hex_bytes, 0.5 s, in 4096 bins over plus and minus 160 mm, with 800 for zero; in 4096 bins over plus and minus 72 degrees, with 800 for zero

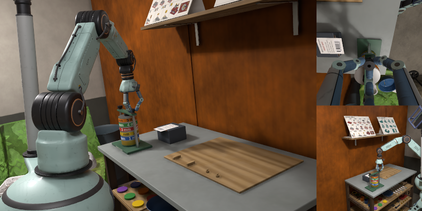R -163 283 1411, 0 100 0, -100 0 -5, 22, tips 0 -19 145, 17 9 145, -16 10 145. Base. Camera 498, -2 19 98, 99 12 0

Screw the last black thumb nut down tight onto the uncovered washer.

8018038077FD804E6CF2A8008117F27E67FE7F280E7F27F2800800800
